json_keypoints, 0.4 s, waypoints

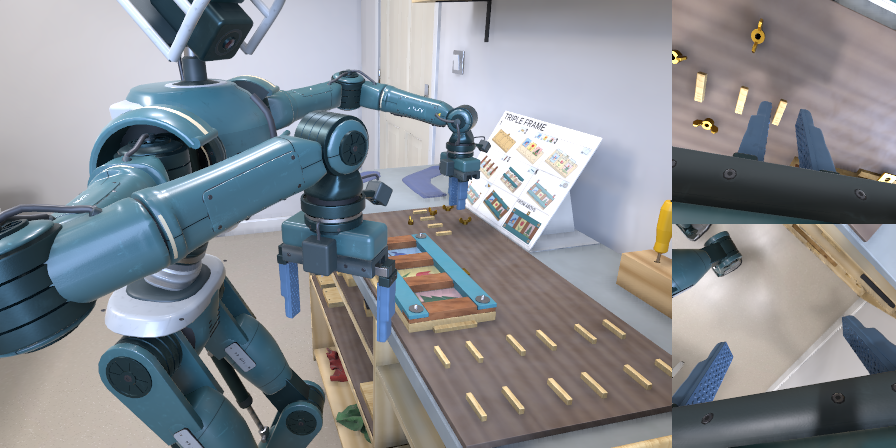R 299 -331 194, 0 1 -100, 94 -34 0, 110. L 518 387 94, 0 0 -100, 44 -90 0, 26. Base. Camera 368 -844 515, -12 92 -36, 99 12 -2
{"right": {"points": [299.5, -331.2, 314.1, 238.4, -308.2, 194.3, 360.5, -352.9, 194.0]}, "left": {"points": [517.4, 386.8, 213.6, 527.8, 366.1, 93.6, 507.6, 407.1, 93.5]}, "base": [0.0, 0.0, 0.000]}

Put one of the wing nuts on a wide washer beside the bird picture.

{"right": {"points": [299.6, -331.1, 314.1, 238.5, -308.2, 194.3, 360.6, -352.9, 194.0]}, "left": {"points": [513.9, 549.4, 198.4, 527.5, 531.6, 78.3, 501.8, 569.5, 78.5]}}
